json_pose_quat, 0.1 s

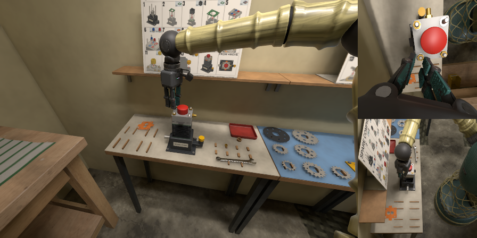R 679 40 220, 0 1 -100, -84 54 1, 19. Camera 139 1 509, 82 2 -57, 2 -100 0
{"arm": {"position": [0.679, 0.040, 0.220], "rotation": [0.001, -0.478, 0.878, 0.004], "gripper": 0.019}}

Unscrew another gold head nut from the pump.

{"arm": {"position": [0.686, 0.034, 0.221], "rotation": [0.002, -0.272, 0.962, 0.004]}}
